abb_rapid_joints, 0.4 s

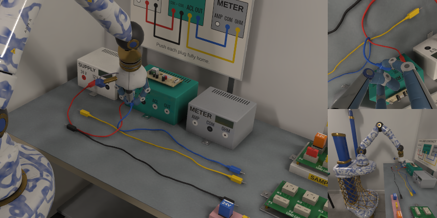R joints -13 35 -22 107 42 32 -67, 575 0 87, 26 14 -96, 84 47 29, 17, tips 0 27 105, 11 1 142, -12 1 143. Torso joints 529. Base. Camera -469 -754 863, 72 45 -53, 55 -83 6
MoveAbsJ [-12.6,35.0,-21.6,106.6,42.1,32.3,-67.4], vmax, fine, tool0;
g_MoveTo 17.4;
Set_thumb [0.0,26.8,104.9];
Set_index [11.0,1.1,142.4];
Set_middle [-12.2,1.2,143.1];
Set_torso [528.9];
Set_base [0.0,0.0,0.0];

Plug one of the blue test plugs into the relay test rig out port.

MoveAbsJ [-10.7,38.9,-24.6,107.4,50.1,24.0,-54.3], vmax, fine, tool0;
g_MoveTo 2.8;
Set_thumb [0.0,26.8,105.4];
Set_index [-6.7,-0.6,132.3];
Set_middle [5.7,-1.6,133.1];
Set_base [0.1,0.0,0.0];
